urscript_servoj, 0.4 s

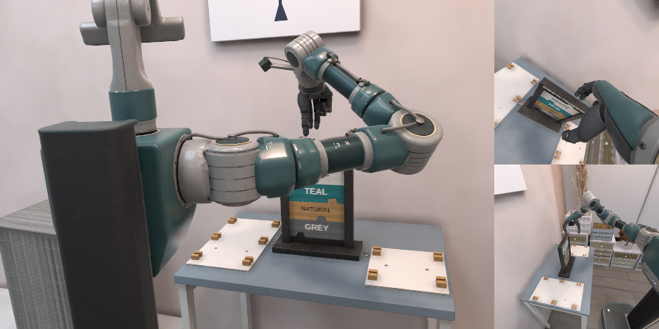R joints 91 65 -54 113 73 -100 49, 505 -266 1178, 2 0 -100, 99 -14 2, 78, tips 15 0 124, 23 93 126, 6 93 126, -10 41 64, -22 40 58. Torso joints 682. Base. Camera -635 -345 1371, 95 21 -24, 20 -98 -6
servoj([1.5804, 1.1290, -0.9512, 1.9797, 1.2721, -1.7455, 0.8569])
rq_move(48)
set_thumb([0.015, 0.000, 0.124])
set_index([0.023, 0.093, 0.126])
set_middle([0.006, 0.093, 0.126])
set_ring([-0.010, 0.041, 0.064])
set_little([-0.022, 0.040, 0.058])
set_torso([0.682])
set_base([0.000, 0.000, 0.0000])

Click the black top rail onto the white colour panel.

servoj([1.5898, 1.1550, -0.9410, 2.0342, 1.3093, -1.7726, 0.8889])
rq_move(46)
set_middle([0.006, 0.093, 0.125])
set_ring([-0.010, 0.040, 0.066])
set_little([-0.021, 0.039, 0.060])
set_base([0.000, 0.000, 0.0002])
